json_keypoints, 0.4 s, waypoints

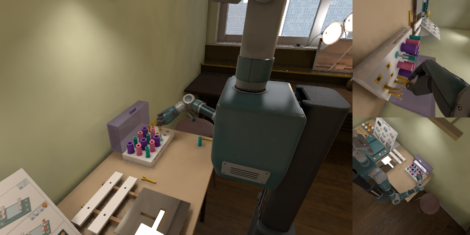R 498 -392 111, 83 -2 -56, 3 100 1, 0, tips 15 37 125, 16 57 126, 7 44 67, -10 42 59, -21 41 53. Base. Camera 66 455 687, 31 -81 -49, -94 -35 -1
{"arm": {"points": [398.9, -389.2, 178.5, 497.9, -401.8, 111.1, 498.5, -381.8, 111.2], "thumb": [15.1, 37.3, 124.5], "index": [16.0, 56.7, 125.7], "middle": [6.6, 44.2, 66.7], "ring": [-9.8, 41.6, 59.0], "little": [-21.4, 40.5, 53.4]}, "base": [0.0, 0.0, 0.000]}

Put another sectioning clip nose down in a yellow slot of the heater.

{"arm": {"points": [401.3, -381.6, 143.1, 510.9, -394.2, 94.8, 511.3, -374.2, 94.7], "thumb": [16.0, 43.0, 122.9], "index": [17.0, 50.4, 123.7], "middle": [6.6, 44.2, 66.8], "ring": [-10.0, 41.8, 58.6], "little": [-20.9, 40.5, 53.4]}, "base": [-0.2, -0.1, 0.000]}
